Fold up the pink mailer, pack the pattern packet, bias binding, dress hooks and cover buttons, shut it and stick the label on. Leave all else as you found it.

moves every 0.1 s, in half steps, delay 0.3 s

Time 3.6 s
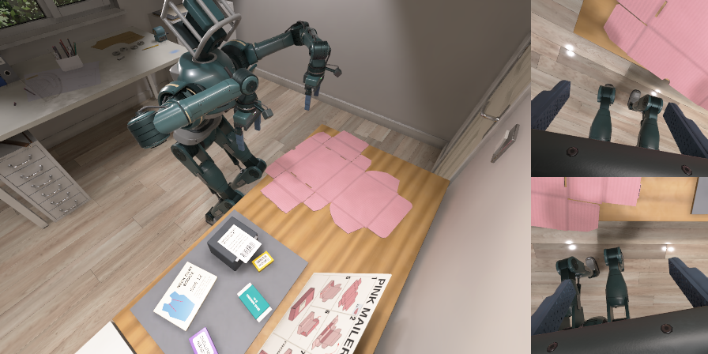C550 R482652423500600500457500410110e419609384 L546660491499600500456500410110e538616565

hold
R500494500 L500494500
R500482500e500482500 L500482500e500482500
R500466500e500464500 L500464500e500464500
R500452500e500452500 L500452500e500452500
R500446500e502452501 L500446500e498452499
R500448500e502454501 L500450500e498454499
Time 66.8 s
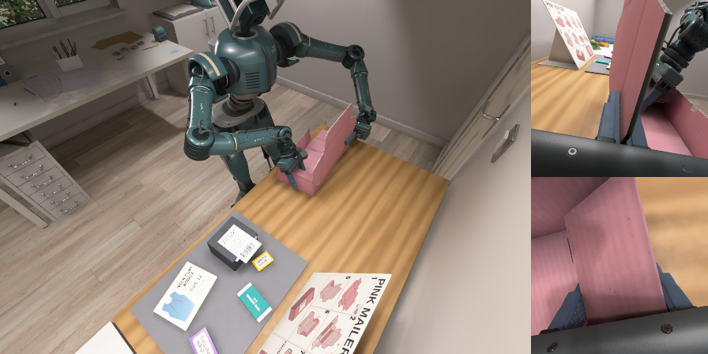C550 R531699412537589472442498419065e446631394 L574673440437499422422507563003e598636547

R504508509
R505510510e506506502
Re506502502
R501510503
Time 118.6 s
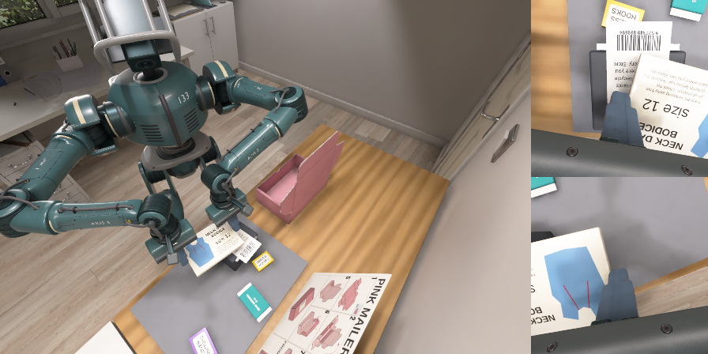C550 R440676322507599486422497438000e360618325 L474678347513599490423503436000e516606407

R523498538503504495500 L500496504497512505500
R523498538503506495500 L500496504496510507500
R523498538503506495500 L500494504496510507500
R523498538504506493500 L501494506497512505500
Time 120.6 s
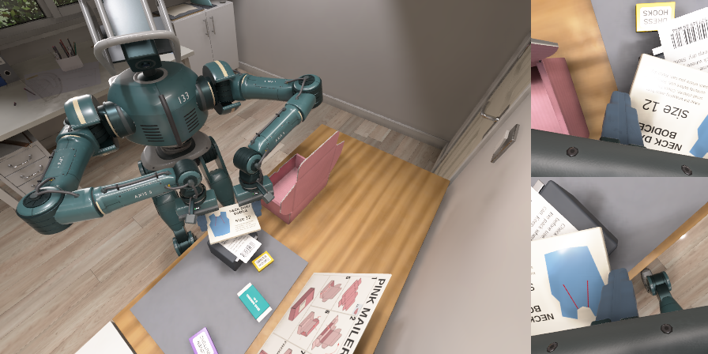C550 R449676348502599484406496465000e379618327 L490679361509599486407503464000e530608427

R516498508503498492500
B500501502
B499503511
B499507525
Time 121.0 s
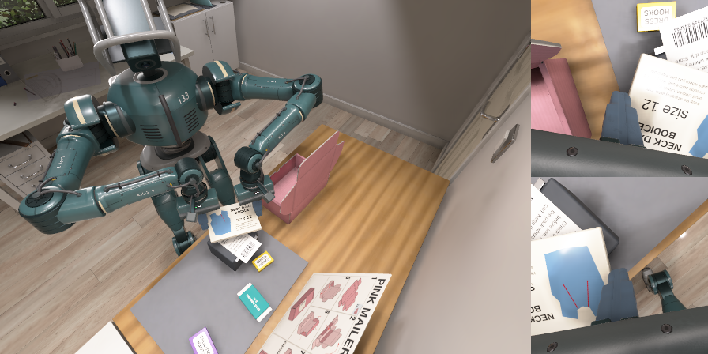C550 R449676348502599484406496466000e379618327 L490679361509599486407503464000e530608427

B498512541
B497516554
R517496511 B496518564
B496520570
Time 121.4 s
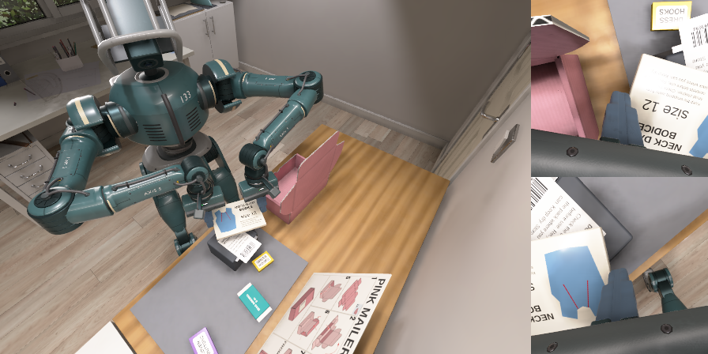C550 R457676353503599485409497459000e389618327 L497679368510599487409504458000e533608437

B495521574
B495520572
B496518566
B497516556
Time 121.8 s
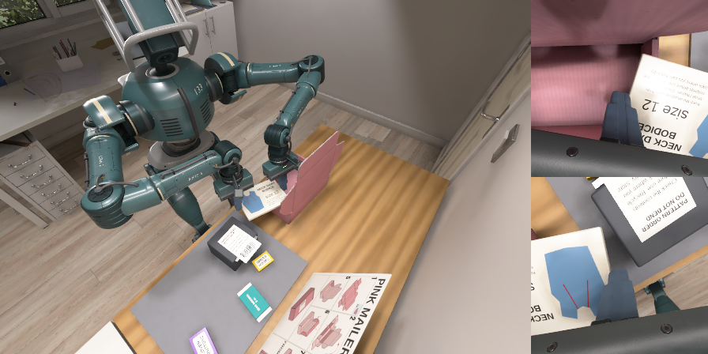C550 R480676371506599486419496442000e418618332 L516679394512599489419503441000e537608468

B498513544
B499508529
B499503513
hold
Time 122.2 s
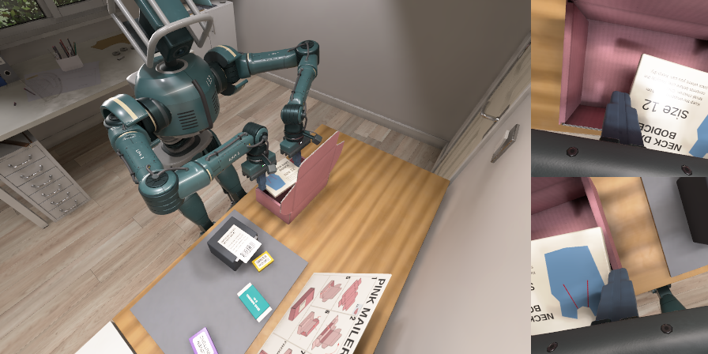C550 R496676390508599487429496429000e441618340 L528679418514599491431503428000e536608495

hold
hold
hold
hold
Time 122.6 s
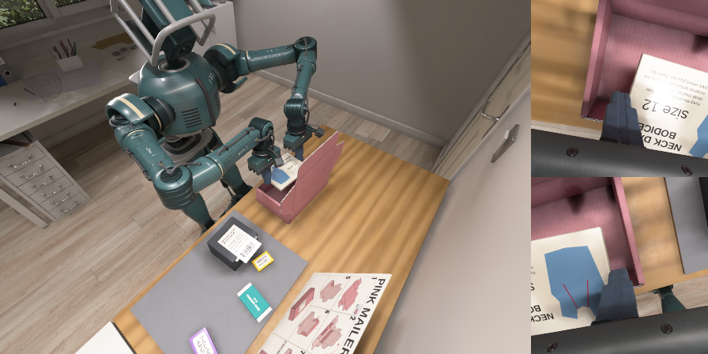C550 R497676392509599487431496428000e444618342 L529679421514599491432503427000e535608498

R514498511 L488496485
R538508496505494496500 L509506470495500504500
R565520479505492496500 L529518454495496504500
R565544479506490494500 L527544453494496506500
R550566491506490494500 L513564464494496506500
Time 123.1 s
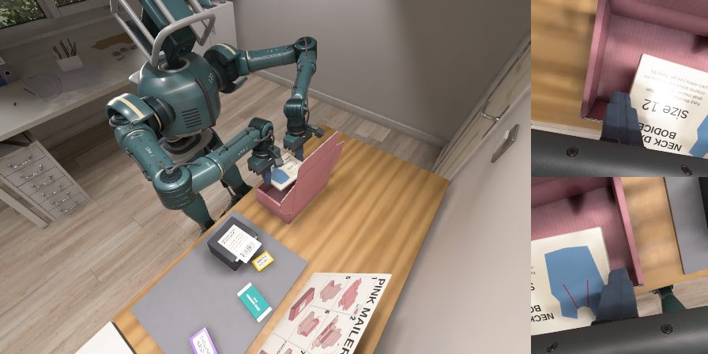C550 R498676392509599487431496427000e444619342 L529679421515599491432503427000e535609497

R532580506506490494500 L494578475493496503500
R523580512504490493500 L484580480493496503500
R517564518 L480562483
R516540520507494493500 L480540483492500505500
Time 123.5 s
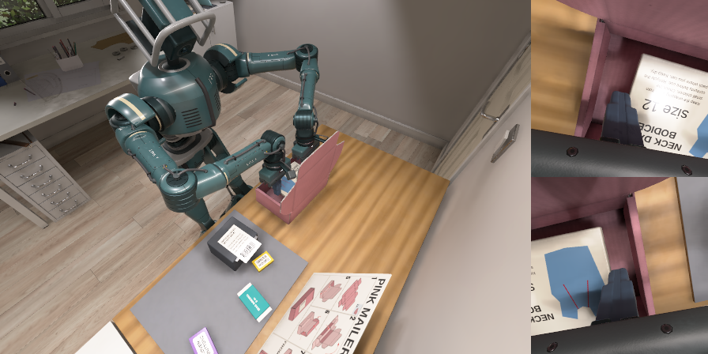C550 R508687385508599487435496424000e446626343 L537690416514599493436504423000e536616492

R514522523 L480518480
R512512522 L481510478
L481502478
R514498523
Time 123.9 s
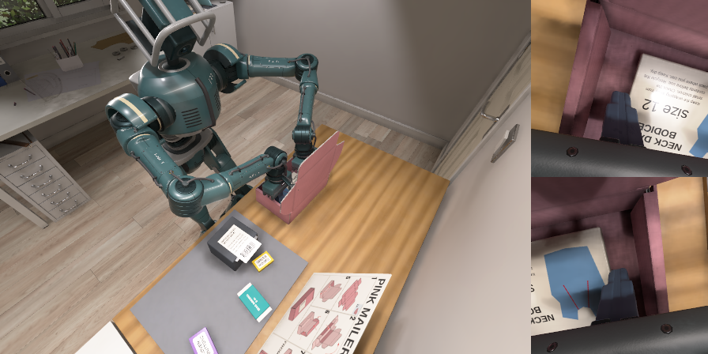C550 R509699384509599487437496423000e446632344 L537702416515599493439504421000e536621490

hold
hold
R512496519505496496500 L485496483495504504500
R508494514 L487496487496504502500
R505494510505498496500 L489496491
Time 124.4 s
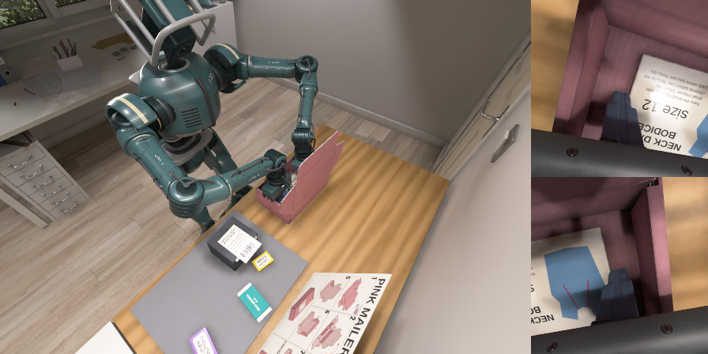C550 R508701384509599487437496423000e446632344 L537703416515599493439504421000e536622490

R504492509 L493490493
R504468509 L494466494
R505440508 L494438494
R505422508 L493416493496500502500
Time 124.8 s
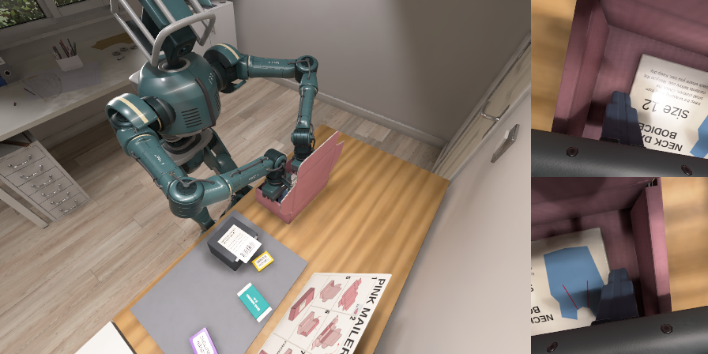C550 R508701384509599487437495423000e446632344 L537703416516599493438505422000e536622490

R505418508e499456494 L493408496e498452515
R505414508 L497404508e496448526
R499416502 L501410524
R471446470 L507430552
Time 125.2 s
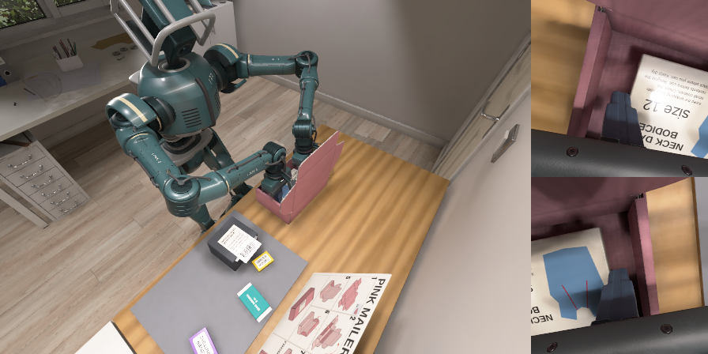C550 R508689384509599488437496422000e445625343 L537691417515599493438504422000e536615493

R442480435503502499510 L514454575
R427500414503506499508 L518472587
R425502413503506499526e400500444 L518480592
R432502412 L519484594
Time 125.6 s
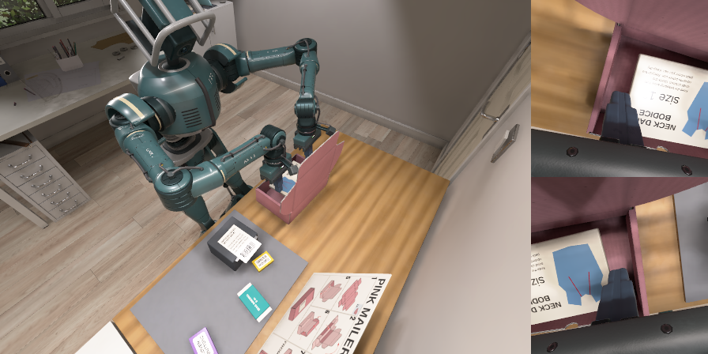C550 R504676381510599489437498422000e438620337 L538675424514599491438502422000e535609505

R438502407500504500538 L518484587
R450504400502506501500 L511492554
R463502394503506499540
R478504389
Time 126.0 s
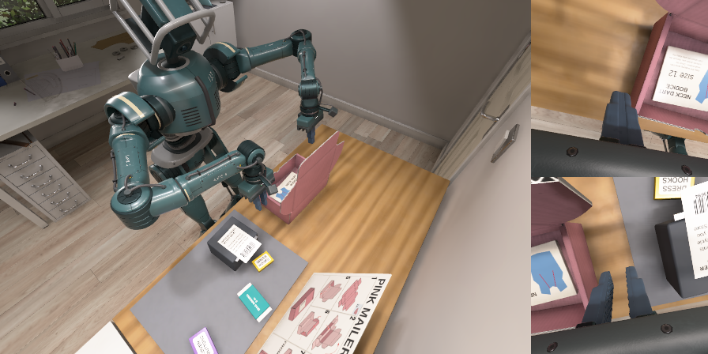C550 R489676362511599490435499424026e417621327 L542670443514599491438502422000e530609525

R486502387500504500500
R491502386500506500500 L500500500
R495502388e476498497
R495504388501504498500e488498497
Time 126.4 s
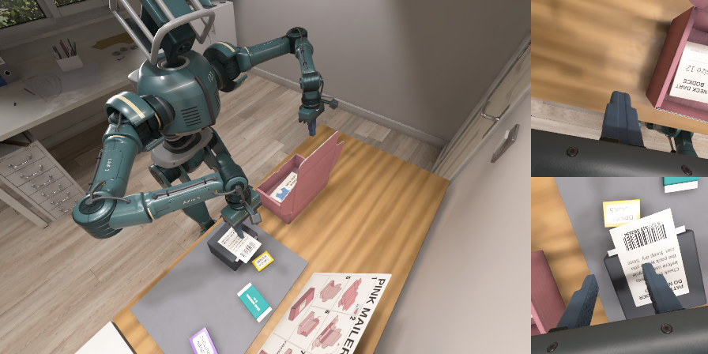C550 R482676340511599491432501426062e402622325 L543669448514599491438502422000e529609527

R494502397501504498500e497500498
R495500433500504500500e500500500
Re502500501
R501500498
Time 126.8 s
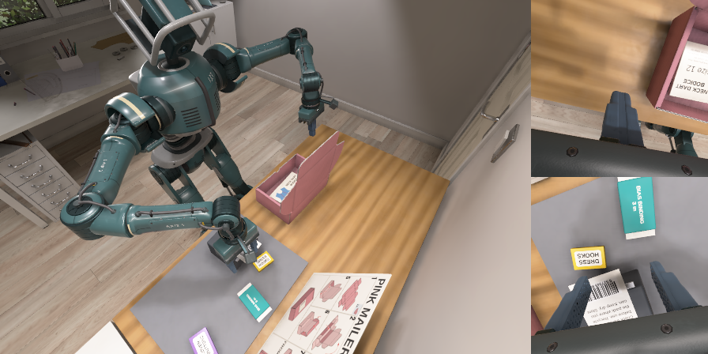C550 R481677316511599492430502429070e399622324 L543669448514599491438502422000e529610527

hold
R500500507500500500495
R499498542500498500500
R498494579500496500478
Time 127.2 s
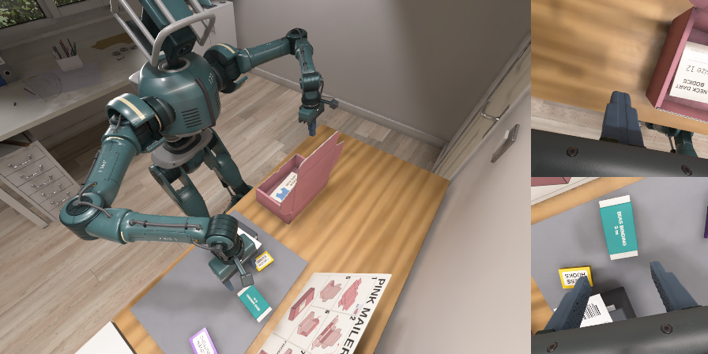C550 R480677311511599492429502429070e399622324 L543669448514599491438502422000e529610527

R496492599499496502500
R496490604501496503466e506492502
R497492602502496501500e513490501
R497492602502496501462e522494502
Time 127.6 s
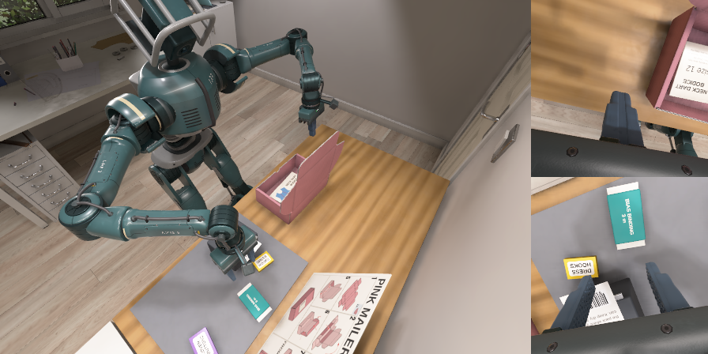C550 R480676321511599492430502428052e399622324 L543669448514599491438502422000e529610527

R502494603502496501500e531498503
R508494600501494503500e548496507 L499500497
R519500597e562496511 L488508481501500503500
R529502596502496501500e573496515 L476516463e513492464
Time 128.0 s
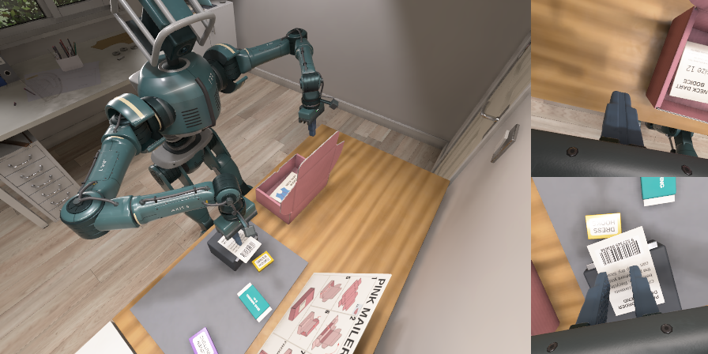C550 R480674343511599492432501426016e403620325 L543669448514599491438502422000e529610527

R541506589502496501500e580500522 L469520455502500504500e516490451
R550508586502494501500e588502529 L469518452502500504500
R555510585e591506536 L470518453501498506500
R558512584502496501500e590504545 L470518453
